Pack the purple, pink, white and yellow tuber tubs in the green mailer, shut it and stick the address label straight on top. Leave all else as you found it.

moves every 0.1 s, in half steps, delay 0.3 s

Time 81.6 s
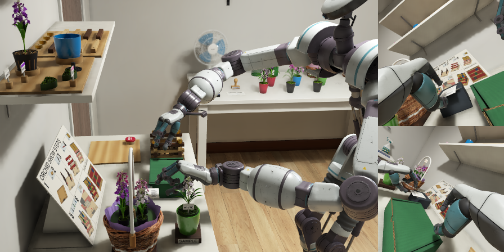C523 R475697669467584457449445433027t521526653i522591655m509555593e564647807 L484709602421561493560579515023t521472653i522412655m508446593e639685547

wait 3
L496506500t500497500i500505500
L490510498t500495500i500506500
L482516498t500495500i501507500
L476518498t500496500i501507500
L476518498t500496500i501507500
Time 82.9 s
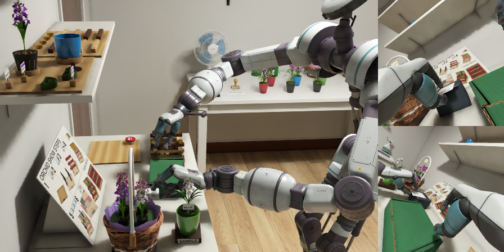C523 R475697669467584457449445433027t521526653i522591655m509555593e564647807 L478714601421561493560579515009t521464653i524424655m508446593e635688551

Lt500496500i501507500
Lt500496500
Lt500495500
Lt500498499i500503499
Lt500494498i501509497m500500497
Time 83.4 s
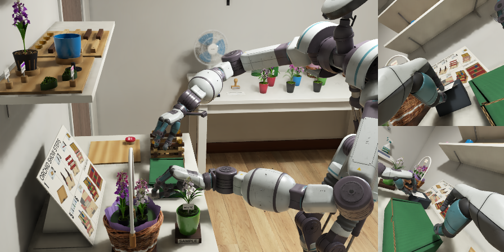C523 R475697669467584457449445433027t521526653i522591655m509555593e564647807 L478714601421561493560579515000t522459653i525433655m508446593e635688551

L498500500t501489496i502514495m501501496
L500490500t501488496i503515494m501500496
L500478500t501488497m500500496e494486488
L500470500t501490497i503514495m500500496
L502464502m500500496
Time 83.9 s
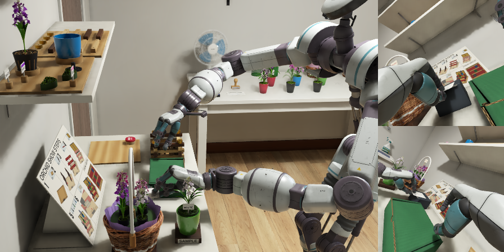C523 R475697669467584457449445433027t521526653i522591655m509555593e564647807 L478713601421561493560579515000t522455652i525435655m509446590e635688551

L504460500m500500496
L502456498t501491497m500500496
L500454498t501490497m500500496e492476484
L498450502e490472482
L500440502i500511496m500499498e490470482
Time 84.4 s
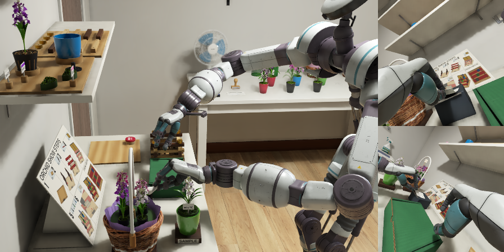C523 R475697669467584456449445433027t521526653i522591655m509555593e564647807 L478705601421561493560579515000t522453652i527438654m509446583e634684547

L502434504e490470482
L508444520m500498498
L516468544
L527494578
L535508602500498500500e482536538
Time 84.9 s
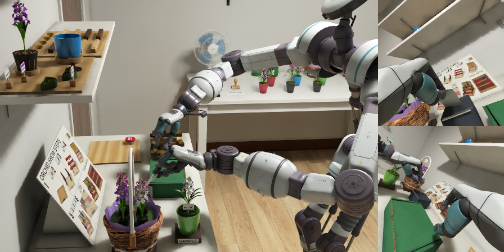C523 R475697669467584456449445433027t521526653i522591655m509555593e564647807 L478690602421561493560579515000t521454652i526439654m509445580e631677543

L543518618e478542548
L545518622e479546556
L543514620502500502500e483548562
L541514612506500504500e489550564
L535516592512500506500e499548558
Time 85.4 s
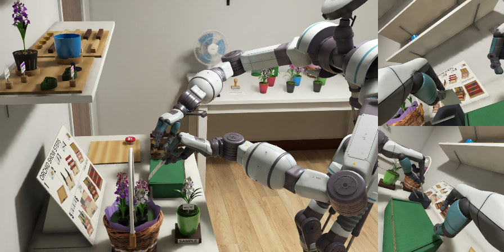C523 R475697669467584457449446433027t521526653i522591655m509555593e564647807 L487690625422562493560578515000t521454652i526439654m509444578e627686553

L527522570518500508500t503489496i502510496e509546550
L514528540514500508500e512534534
L504532516
L498522504502500502500
hold
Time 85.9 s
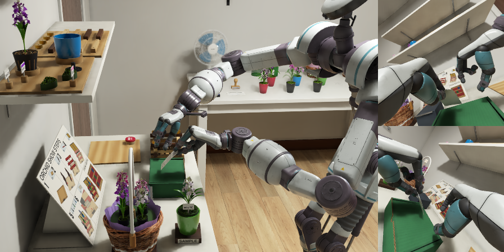C523 R475697669467584457449445433027t521526653i522591655m509555593e564647807 L496694649419558498556579523000t521454652i526439654m509444578e627697567

L500502500
hold
hold
hold
R498500498 L486498498504498500500
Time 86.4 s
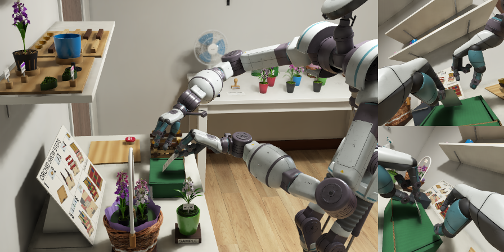C523 R475697669467584457449445433027t521526653i522591655m509555593e564647807 L496698651418557499555580524000t521453652i526438654m509444578e628699568

R496502498 L474498496508494500500
R494504492 L466504498510492500500
R492508486 L466512500510492500500e482508526
R490510474 L484520498e494506516
R490512466 L508528500502498502500t504490497e512510506
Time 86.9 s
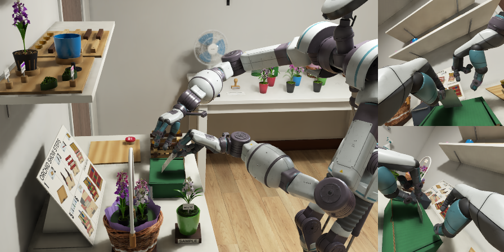C523 R475697669467584457449445433027t521526653i522591655m509555593e563647807 L492697650418557499555579529000t521453652i526438654m509444578e626700571

R492512456 L524534500e524512500
R493512450 L526536500e524514498
R493510444 L522534502e522512500
R493518444 L518536504e520510502
R493522444 L514530502e516508502
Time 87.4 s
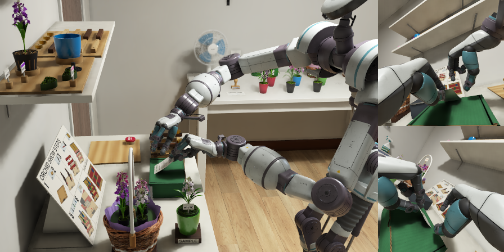C523 R472700660467584456449446433027t521526653i522591655m509555593e559652799 L492704650418557498553578533000t522453652i526438654m509444578e629702573

R497528450 L510528500e512506500
R500534468 L506518500
R500528484500500502500
R500526496 L500500500
R502520498
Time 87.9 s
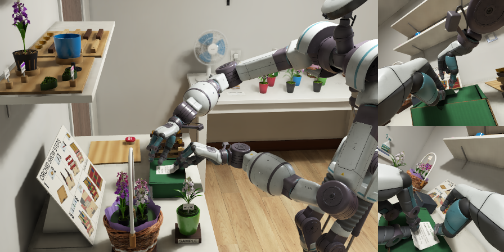C523 R471706647468584457449446433027t521526653i522591655m509555593e556660787 L496712650418557498553578533000t522453652i526438654m509444578e632704574

R500518498
Rt501495501
Rt502493501
Rt502491501
Rt502490502 Lt503492498i501508497
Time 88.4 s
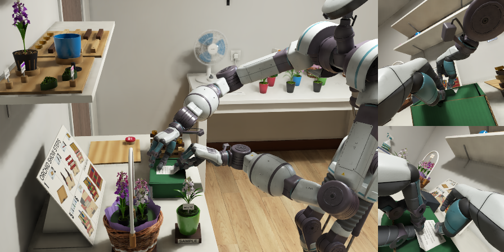C523 R472709646467584457449446433021t520531652i522591655m509555593e556662786 L496712650418557498553578533000t522453652i526438654m509444578e632704574

Rt502489502 L498498500t501497499i500503499
Rt502488502 Lt500501500i500499500
Rt502487502 L498498498
Rt502486502 L500498498t500501500i500499500
Rt502485502 Li500499500
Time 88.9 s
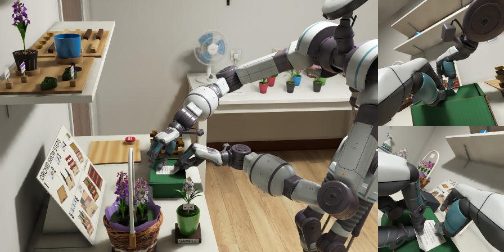C523 R471709646467584457449446433021t521531652i522591655m509555593e556662786 L496712650418557498553578533000t522454652i526438654m509444578e632704574

Rt502484502 Lt501503500i500497500
L498498500t501507500i499491500m500501504
Rt502483502 L498496500t500509500i498489500m500502509
L500494500t500508501i498490501m500502509
Rt503482502 Lt501507501m500502506
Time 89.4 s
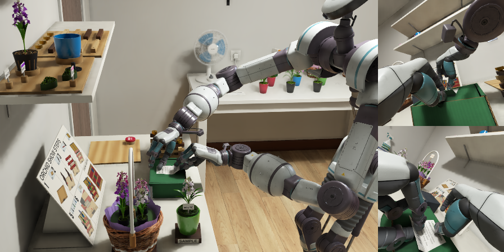C523 R471708645467584457449446433023t521529653i522591655m509555593e556662786 L496712650418557498553578533000t521459652i526434654m509444579e632704574

Rt503482501 L502496502m500501504
Lm500500503
Rt502481501 Lm500500503
Lm500499502
Rt502481501 L500500502m500499502
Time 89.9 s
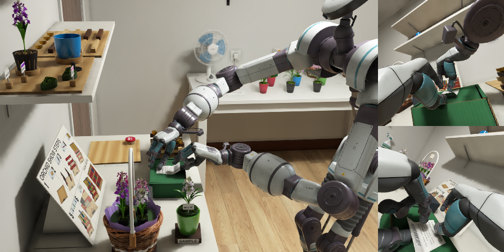C523 R471708645467584457449446433024t521528653i522591655m509555593e556662786 L496711650417556498553578533009t521465653i524424655m509447589e632704574

hold
Rt502480501 Lt502502501
L500500502
Lt502501501
Rt503480501
Rt503479501 Lt502500500
L498500500
Lt502500500
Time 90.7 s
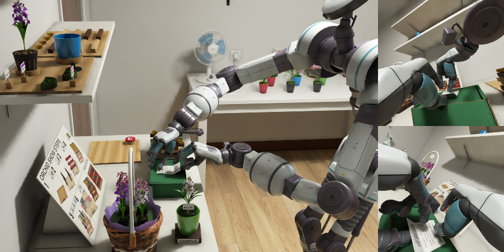C523 R471708645467584457450445433025t521527653i522591655m509555593e556662786 L496710650418557498553578533011t521466654i524424655m509446593e632704573

Rt502479501 L498498500t502499500
Rt502478501
hold
Lt500498500
L498502500t499497500
Rt502477501 Lt499497500
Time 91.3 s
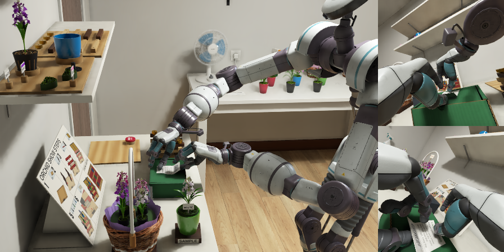C523 R471708645467584457450445433025t522527653i522591655m509555593e556662786 L496710650418557498553578533010t523465654i524424655m509446593e632704573

Lt499497500
hold
L498502500
hold
hold
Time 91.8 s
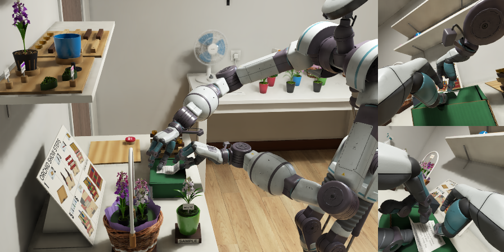C523 R471708645467584456450445433026t521526653i522591655m509555593e556662786 L496710650418557498553578533006t522462654i524424655m509446593e632704573

L500500502
L504500502
L510498500
L518496500
L532494502
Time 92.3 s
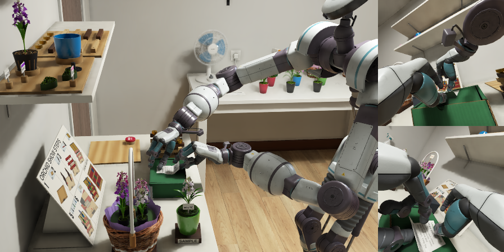C523 R471708645467584456450445433026t521526653i522591655m509555593e556662786 L497710651418557498553578533006t522461654i524424655m509446593e632704574

L546494502500500498500e524502484
L552498501500500494500e526500480
L550504501500500492500e526502484
L538524504500500488500e524504494
L524542506502500486500e516506502
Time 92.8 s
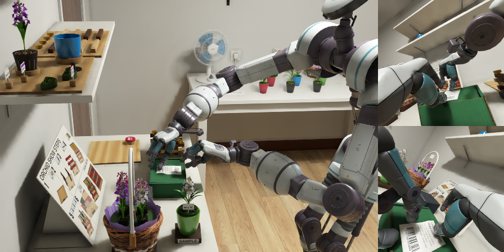C523 R471708645467584456450445433026t521526653i522591655m509555593e556662786 L507708651419558499554577533006t522461654i524424655m509446593e638705570

L506556506500500488500e508508508
L498564508500500488500e502510512
Rt503479501 L490554506500500492500e498508514
R504522502 L484536502e494504512
R518520504 L486522500500500498500
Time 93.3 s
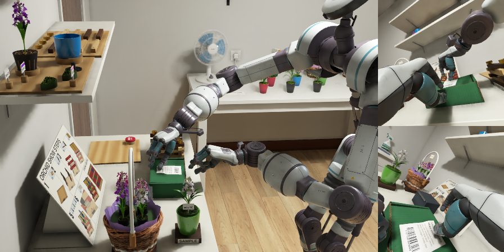C523 R471708645467584456450445433026t521526653i522591655m509555593e556662786 L513719652425566499562571533006t522461654i524424655m509446593e642707571

R536520504 L492510500
R550518503 L496502500
R556518501e532534518
R558518501500502498500t503480500e534534518
R554516501e532532516
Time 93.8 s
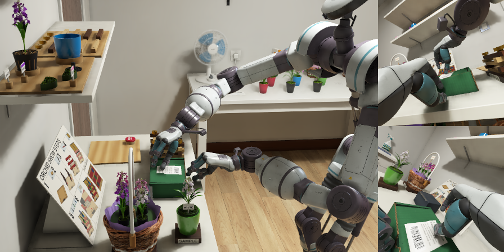C523 R476708646467584457450445433027t521526653i522591655m509555593e559665788 L510725653426567499563570533006t522461654i524424655m509446593e641707572

R542508500e524524512
R522498496t503485500e510510504 Li500499500
R486490486t503488501e488496486
R450490479t502494501e470484470
R428496473t500502501e460476458
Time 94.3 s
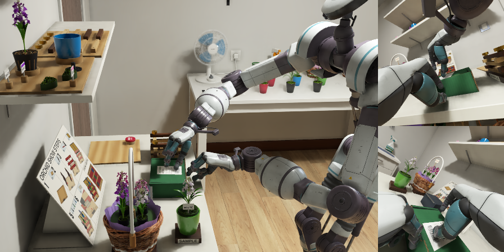C523 R488707645467584457449446433037t522515653i522591655m509555593e564669792 L510725653426567499563570533006t522461654i524424655m509446593e641707572

R422500475t498512500e460474456
R442514483t498515499e474488464
R470528494t498512499e490504480
R506524500t499507499e508518496
R528518504500502502500t499502500e520526508
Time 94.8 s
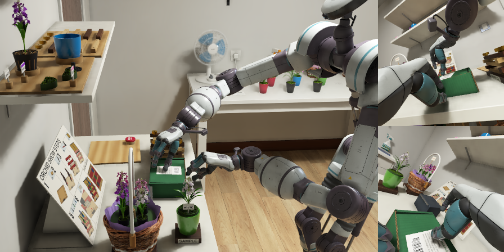C523 R472707640467584457449446433034t522519654i522591655m509555593e555664782 L510724653426567499563570533006t522461654i524424655m509446593e641707572

R544512502 L500502500
R552510501t500496501
R556508501t501494501
R554506503t501492501
R548500512t501491501
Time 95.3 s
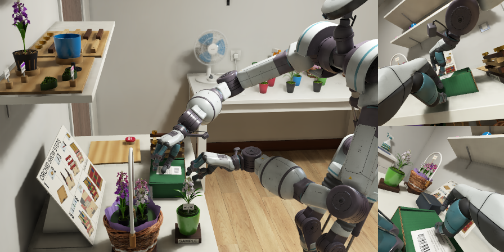C523 R478709640466584457449446434021t520531652i522591655m509555593e559669784 L510725653426568499563570533006t522461654i524424655m509446593e641707572

R534494522t501491501
R502486536t501492501
R466480546
R434482543t501500500
R420496531t500503500
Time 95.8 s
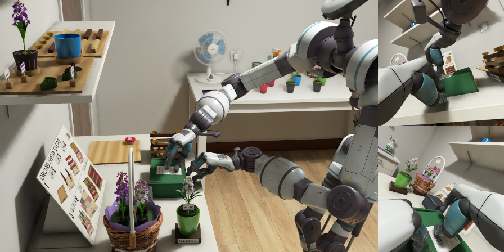C523 R487708644466584457449446434029t522523653i522591655m509555593e564671790 L510725653426567499563570533006t522461654i524424655m509446593e641707572

R432512517t500504500
R456522508
R490524502
R514518502
R536516502t499499500
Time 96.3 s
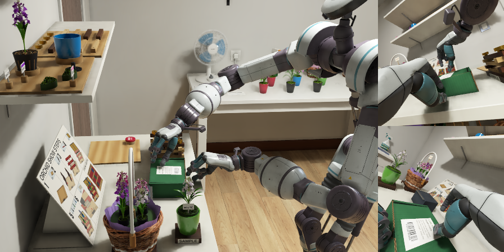C523 R471708651466584457449445434026t522526653i522591655m509555593e558661791 L510725653426568499563570533006t522461654i524424655m509446593e641707572

R548512502t501495501
R556508501t501493501e528524520
R556506501t502491501
R554504501t502490501
R550500501t502489501 L502498500
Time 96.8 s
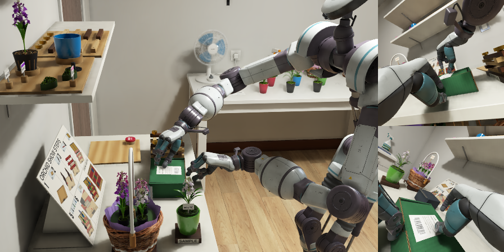C523 R479709651466584457449445434020t520532653i522591655m509555593e563666793 L510725653426568499563570533006t522461654i524424655m509446593e641707572

R534484506 L508492500
R518464512t501491501 L514484498
R508446520500504498500t500498500 L522468492
R508440528500506498500t499504500 L528456484e512486472
R510434536502510498500t499505500 L536442476e514480462
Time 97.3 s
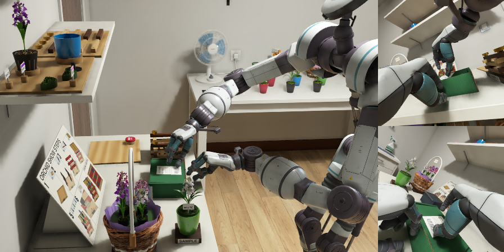C523 R489706653466584457449445434031t522521654i522591655m509555593e567667798 L512723653426567499563570533006t522461654i524424655m509446593e642707572

R510432544504514496500 L538430466e518476456
R510432548504516496500t500502500 L540424464e520474454
R510434548504516498500 L540426464e518472456
R508446540504514498500 L532440470e514476464
R506460528502510498500 L524458478
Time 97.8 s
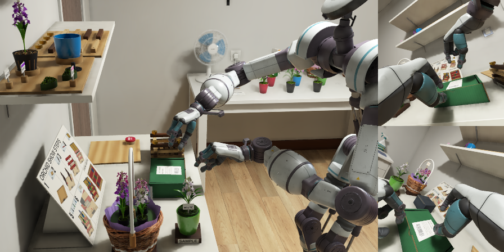C523 R491689663464585462441448438027t521525654i522591655m509555593e569659807 L521707646426568499563570533006t522461654i524424655m509446593e646702562

R502482514502504498500 L512478490
R500494504 L502492496
hold
hold
hold
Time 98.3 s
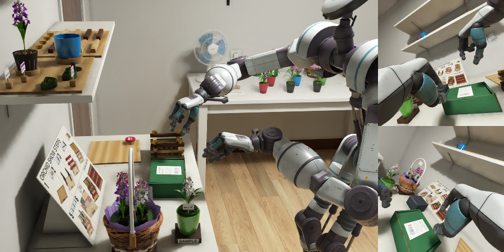C523 R493680669463587466436450442027t522525654i522591655m509555593e571654811 L526697641426568499564570533006t522461654i524424655m509446593e648698556

hold
hold
hold
hold
hold
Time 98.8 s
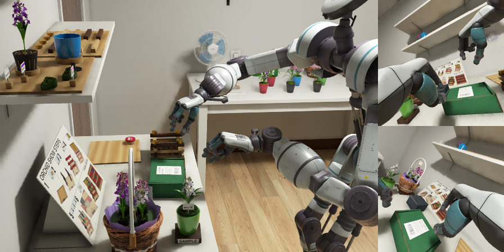C523 R493680669463587466436450442027t522525654i522591655m509555593e571654811 L526697641426568499563570533006t522461654i524424655m509446593e648698556

hold
hold
hold
hold
hold
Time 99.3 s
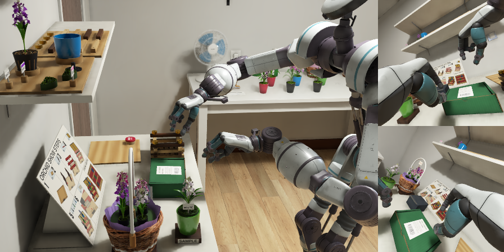C523 R493680669463587466436450442027t522525654i522591655m509555593e571654811 L526697641426568499563570533006t522461654i524424655m509446593e648698556

done
